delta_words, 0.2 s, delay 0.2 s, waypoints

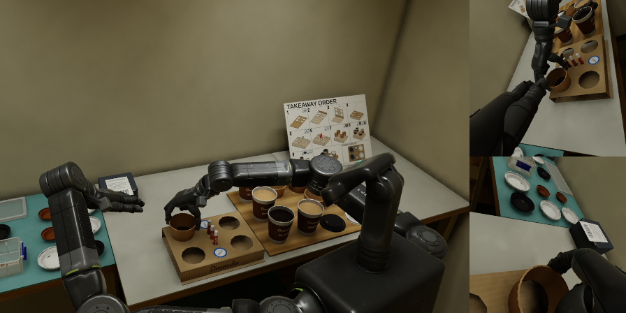R -98 847 991, 0 100 0, -96 0 29, 78, tips 15 2 125, 24 95 125, 6 95 125, -10 43 56, -22 42 51. L -259 713 799, 0 100 0, -53 0 -85, 30, tips 56 -104 75, 26 -143 96, 4 -153 102, -18 -145 97, -40 -123 85. Base. Camera 933, 4 51 86, 100 -7 0

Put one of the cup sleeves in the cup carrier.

R up 1 open 4t500498500i500503500m500503500r500499500l501499500 L right 0 tipaway 0 close 1t500500500i500500500m500500500l501500500 B500500500
